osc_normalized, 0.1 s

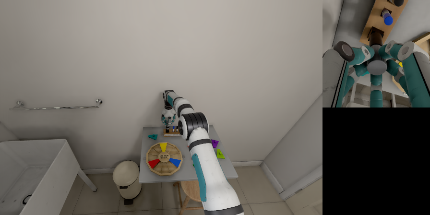R 778 126 921, 0 0 -100, -89 45 0, 23, tips 0 -18 147, 19 -6 147, 12 16 147, -12 16 146, -18 -6 147. Base. Camera 30 187 1651, 79 -1 -61, -1 -100 0

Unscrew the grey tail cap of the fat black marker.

[0.000, 0.000, 0.000, 0.000, -0.001, -0.016, 0.89, 0.000, -0.014, 0.014, 0.019, -0.007, 0.014, 0.013, 0.024, 0.019, -0.018, 0.013, 0.013, -0.019, -0.013, 0.008, 0.000, 0.000, 0.000]
